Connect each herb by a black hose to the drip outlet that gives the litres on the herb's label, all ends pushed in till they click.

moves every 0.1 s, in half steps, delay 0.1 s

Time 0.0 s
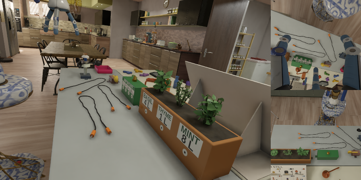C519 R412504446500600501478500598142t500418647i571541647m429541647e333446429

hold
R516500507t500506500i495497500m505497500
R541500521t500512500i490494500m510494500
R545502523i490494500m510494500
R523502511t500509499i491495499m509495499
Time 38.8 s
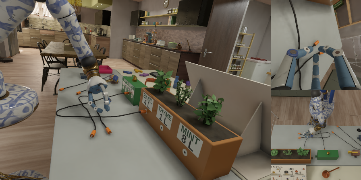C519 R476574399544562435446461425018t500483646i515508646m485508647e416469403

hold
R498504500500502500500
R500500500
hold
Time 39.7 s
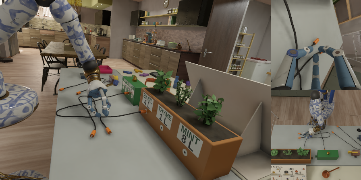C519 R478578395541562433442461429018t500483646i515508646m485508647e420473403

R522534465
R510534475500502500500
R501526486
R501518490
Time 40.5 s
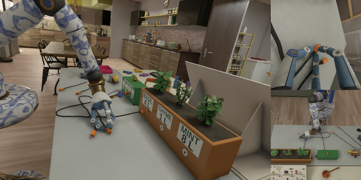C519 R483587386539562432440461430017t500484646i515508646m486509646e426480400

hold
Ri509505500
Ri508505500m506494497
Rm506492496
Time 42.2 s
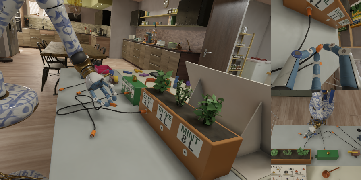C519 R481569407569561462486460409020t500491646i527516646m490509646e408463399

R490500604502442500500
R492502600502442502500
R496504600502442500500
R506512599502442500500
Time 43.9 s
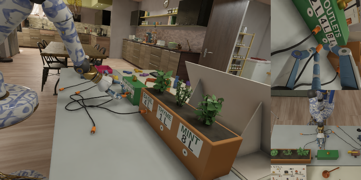C519 R488578451572562531562461432020t500491646i527516646m490509646e419472394

R514498505498500506500
R518496507498502508500
R520496507498502508500
R520498507498502508500
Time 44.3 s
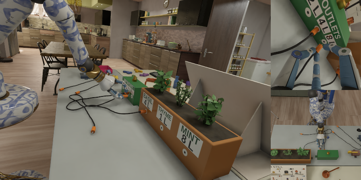C519 R491578452570565529563462432020t500491646i527516646m490509646e418471396

R518500505498502506500
R516502503498502504500
R512504501
R512504501
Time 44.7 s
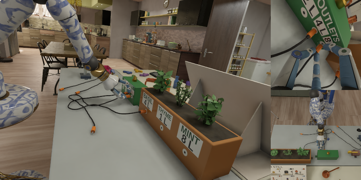C519 R495578453568568527564463432020t500491646i527516646m490509646e418471400

R512502501
R512500503
R514498505
hold
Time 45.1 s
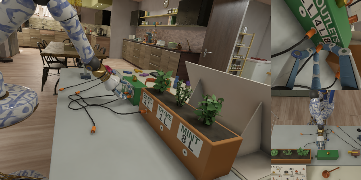C519 R496579453568568527564464432020t500491647i527516646m489508646e419472400

R510498503m507494496
hold
hold
R516498501
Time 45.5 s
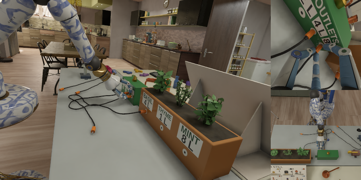C519 R496578453567569527564464432020t500490647i527516646m489507646e419472401

R522496503
R524496503
R526498504
R524500503
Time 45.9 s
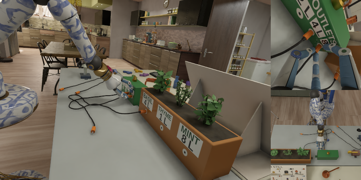C519 R498578454567569528564464433020t500490647i526515646m489507646e419472401

R526498504i504502501
Ri506503502
Ri509505503
Ri510506503
hold
R522500503
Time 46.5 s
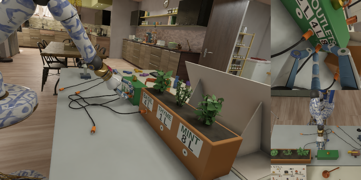C519 R498577454567569528565464433020t500489647i526514647m488506646e419472401

R512500501
R502500500
R494500500
R490500499i501501500
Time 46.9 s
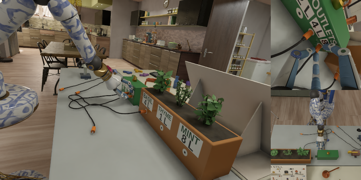C519 R497578453568568528564464432020t500490647i527516647m489507646e419472401

R492500498i501500499m506493496
Rt500505498i499498498
Ri499499499
hold
Rt500492500i487493501m495500500
R498500500t500489500m494500500
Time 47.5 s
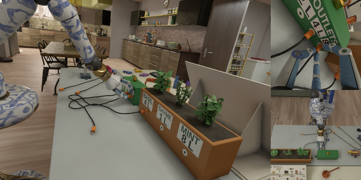C519 R497578453568568527564463432020t500491647i528516646m490509646e419472401

R496498500500500500500t500488499m493500500
R486486493500502498500t500495500m496500500
R471472484500510498500t500501500m499500500
R463462478498526500500m501500500
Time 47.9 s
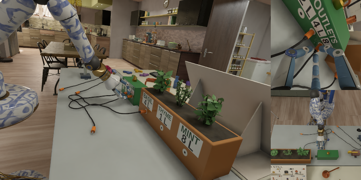C519 R496577453569568527563463432021t500480646i516509647m484508646e417471400

R464462472498542500500
R464470460498554498500
R467482444496560498500e468482536
R470492438496562498500
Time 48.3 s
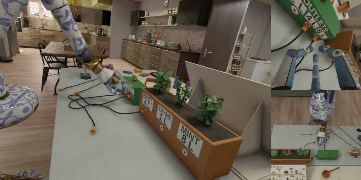C519 R488569446574567509543463418019t500483646i515509647m485508646e407463408

R470498438496562498500
R470498438496562498500
R470500438496564498500
R470502438496562498500
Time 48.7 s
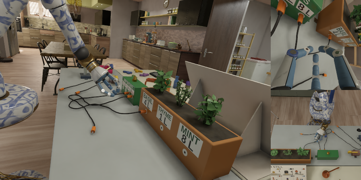C519 R482568433572565476504461408018t500483646i515509647m485508646e404462412

R472502438496562498500
R472504436496562498500
R472508438498562498500
R474512438498562498500
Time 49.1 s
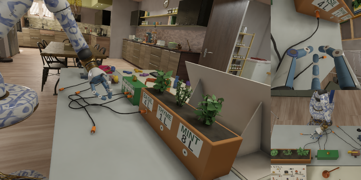C519 R476568419556563447464460415018t500483646i515509647m485508646e407465416

R476516440498560498500
R477524447496556500500
R479528453496550500500
R486528465498534498500
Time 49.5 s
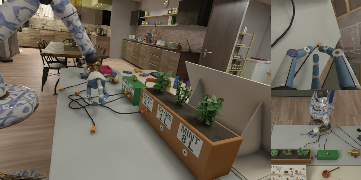C519 R470572406530562428432461438018t500483646i515509647m485508646e413470416

R489522475500518498500
R495512488
R498504496
hold
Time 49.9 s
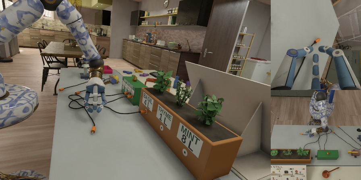C519 R467576401518562423422461450018t500483646i515509647m485508646e417474416

hold
R500500500
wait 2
R509508479500506500500
R519516455500510500500
R521524443500514502500
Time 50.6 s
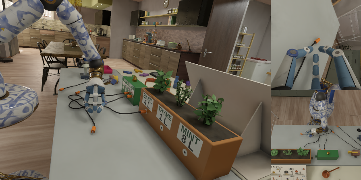C519 R468577399517562423422461451018t500483646i515509647m485508646e418475416

R515530447500514500500
R509534458500512500500
R502534472500508500500
R497526484500506500500
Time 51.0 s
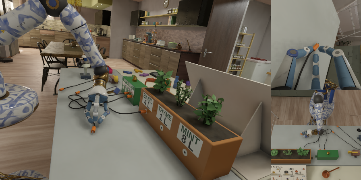C519 R471583389509562422418460459018t500483646i515509647m485508646e423480412

R497518490500504500500
R498508496
hold
Rt500498501
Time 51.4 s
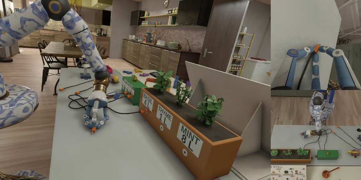C519 R471587386507561421416461462017t500485646i515509647m485509646e426483412

hold
Rt500509500i508504499m508495500
Rt500513498m510493497
Ri508505500m509494497
Rt500507498i509505500m506494496
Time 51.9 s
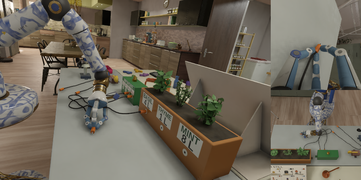C519 R470587386507562421417460462015t500491646i521512646m489508647e426483412

Rt500506499m505492496
hold
Rm506492496
hold
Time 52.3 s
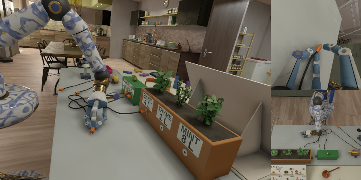C519 R470587386507562421417460462020t500492648i528516646m489509647e426483412

hold
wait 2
R502484496500494500500
R506464492500484500500
R515442483500468500500
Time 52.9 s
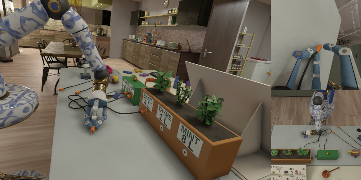C519 R471585386509562422418460459021t500492648i528516646m489509647e425482412

R526432476500454500500
R538436462502446500500
R549448453502444500500
R555464445500442498500
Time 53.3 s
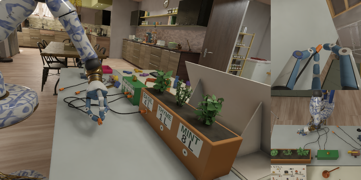C519 R476574381530562428432460438021t500492648i528516646m489509647e415469407

R562478442500442498500e473472446
R564490438502442500500
R566496436502442500500
R566498438502442498500
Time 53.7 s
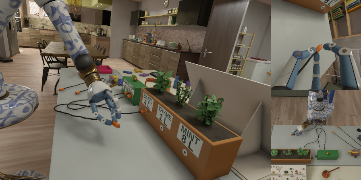C519 R491568368559562449467460414020t500492648i528516646m489509647e409463396

R566500436502440498500
R566502436502440498500
R568500438504442498500
R572500438504442498500
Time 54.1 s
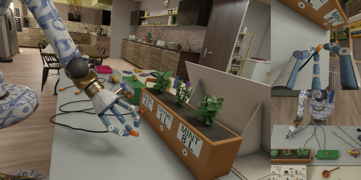C519 R503568357573562473501460408020t500492648i528516646m489509647e409465378

R574502440502440496500
R578508443502440494500
R581510447502444494500
R575520460502448494500e495692377
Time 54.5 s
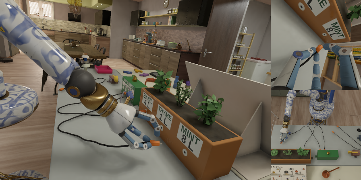C519 R520571346577564510543461419020t500492648i528516646m489509647e405482343

R564530476502454496500e518678435
R545532493502470496500e527622480
R528526500502486498500
R514512505
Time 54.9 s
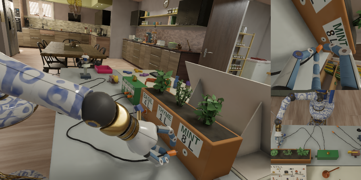C519 R531577344571563531564461434020t500492648i528516646m489509647e407515327

R504504502502500498500
R500500500
hold
hold
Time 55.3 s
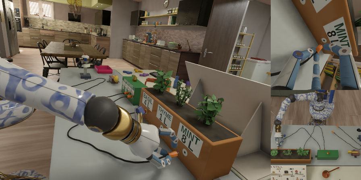C519 R532578344571562532564461434020t500492648i528516646m489509647e409518328

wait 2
R510498507498498502500
R517498511496494506500
R523500513496494508500
R521502511496494508500
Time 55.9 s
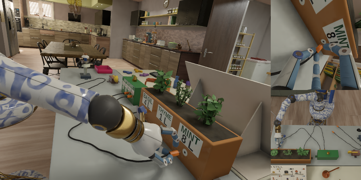C519 R534578346570564533566461436020t500492648i528516646m489509647e411519330

R518502507
R514504503
R512504501
R512504501
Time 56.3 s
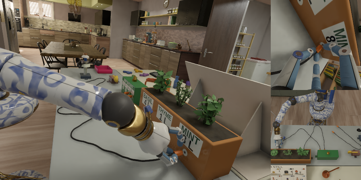C519 R538579347567567534569462438020t500492648i528516646m489509647e417520334

R512500503
R512496505
R510496507
hold
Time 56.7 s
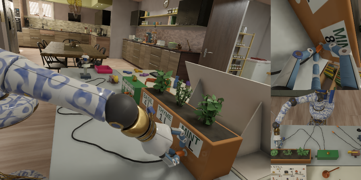C519 R539579347566567533569462438021t500491648i528516646m488507647e419521336

hold
hold
R512500505m507495496
R516500505
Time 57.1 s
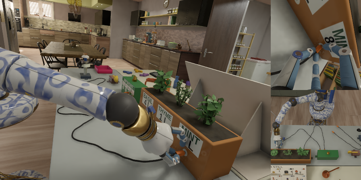C519 R540578347566567533569462438021t500491648i528516646m488507647e419521336

R520500507
R521500509
R523500511
R521502509
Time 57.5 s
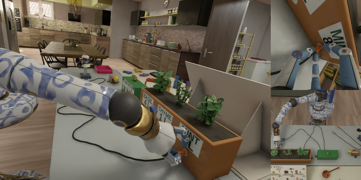C519 R541578348566567533569462438021t500489648i528516646m488506647e420522338

Ri500501501
Ri500502502
hold
Ri502504503
Ri503504502
R508502506
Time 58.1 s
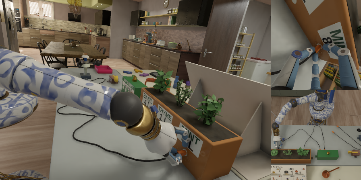C519 R542578347566567533569463439021t500489649i526515647m488505647e421523339

R500504504i503501499
R496502502i504501498
R494502502i507500497m506494496
R494500502t500505498i501500499
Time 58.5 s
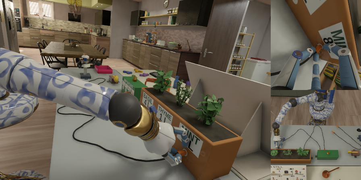C519 R541578348566567533569462438021t500491648i528517647m488508647e420522337

Rm506492496
Rt500505499i497499501m506491496
hold
Rt500495499i486492501m496500500
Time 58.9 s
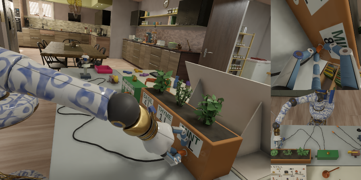C519 R540579348567567533569462438021t500492648i529516646m488509647e419521336

R500500500t500487498m496500499
R498496500t500486497m495499499
R480478495500504500500t500492499
R458458497500510500500t500499500m499500500
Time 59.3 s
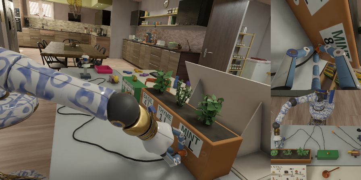C519 R540578348567567533569462438021t500481646i517509647m484509646e419521336

R436446530500524500500t500503501m501500500
R426452572500536502500
R416478603502542504500m501500500
R413500613502544506500
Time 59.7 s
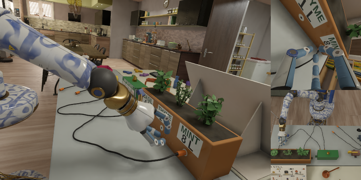C519 R529569353572566522557462428020t500482647i515509647m484508646e409497336

R413506609502546504500
R417498603500548504500e505398719
R420496599498548504500e490434696
R420500601498548504500e477458675
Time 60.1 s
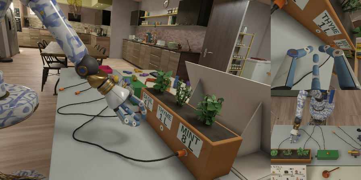C519 R510568377574567496527464411019t500483647i515509647m485509646e410467375

R417502605498546504500e466476668
R417502611498548504500e459488656
R417502615498548504500
R415506615498548504500
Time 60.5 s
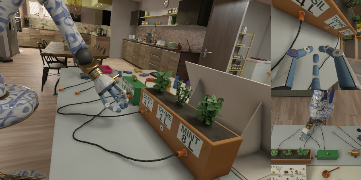C519 R493567397569567472496465406019t500483647i515509647m485509646e403460407

R415506615500548504500
R415508617500548506500
R417508619500546506500
R417506621500546504500
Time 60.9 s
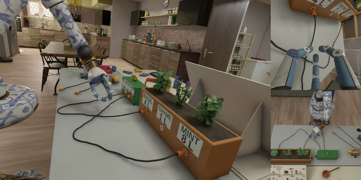C519 R475567419554568451464465413019t500483647i515509647m485509646e397461423

R417506617502546504500
R417506617502546504500
R417506617502548504500
R417506617500548504500
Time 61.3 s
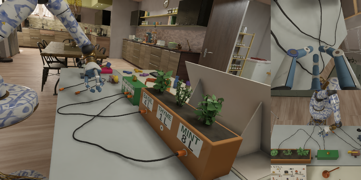C519 R458567441534569436438466430019t500483647i515509647m485509646e397468435

R419508615502546504500
R419508615502546502500
R421514611502546502500
R423524606502544502500
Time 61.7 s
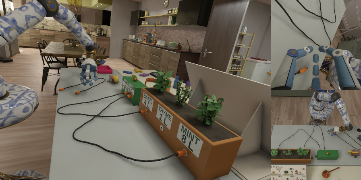C519 R443568460513570429420466451019t500483647i515509647m485509646e398479448

R437532588502536504500e519578543
R450538567502528504500e528572528
R469536542502516502500e523552515
R480528527502508502500
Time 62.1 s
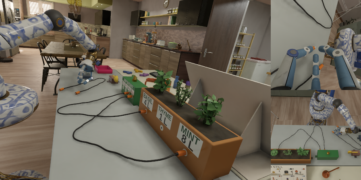C519 R428573479493570429410465475019t500483647i515509647m485509646e401493457

R491516513
hold
hold
hold
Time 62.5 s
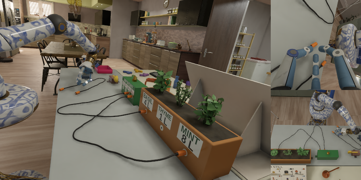C519 R426576481491570429410464477019t500483647i515509647m485509646e402498459

hold
R503512490502508500500
R505526480502518500500e533510480
R505534476500526500500e546520475
R501538478500526500500e544522475
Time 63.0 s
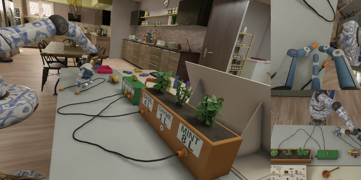C519 R427580479485571431408465484019t500483647i515509647m485509646e405499457

R497534484500522500500e533518480
R495528490502518500500e525514485
R496520494502514500500e519512489
R496514496500510500500e515510491
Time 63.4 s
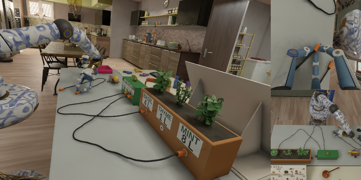C519 R426587476475571434406465498019t500483647i515509647m485509646e413503453

hold
hold
Rt500496502
hold
Rt500508500i508505499m507495500
